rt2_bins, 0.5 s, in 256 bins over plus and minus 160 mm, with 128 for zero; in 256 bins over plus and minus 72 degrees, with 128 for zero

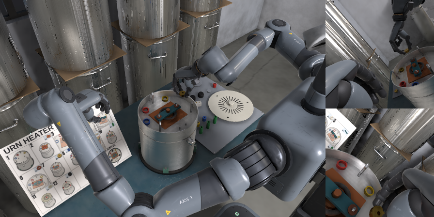R 478 35 298, 0 -2 -100, 99 11 -1, 17, tips 17 29 123, 25 64 124, 6 62 124, -13 42 57. L 523 367 372, 10 -33 -94, -26 90 -35, 20, tips 17 -29 123, 25 -65 125, 6 -65 124, -14 -66 121. Base. Camera -51 624 991, 52 -48 -70, -67 -74 0

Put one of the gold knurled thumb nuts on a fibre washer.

0 127 148 115 128 128 132 248 128 128 128 128 128 128 128 128 128 128 128 128 128 128 128 128 128 128 202 128 128 128 128 128 128 128 128 128 128 128 128 128 128 128
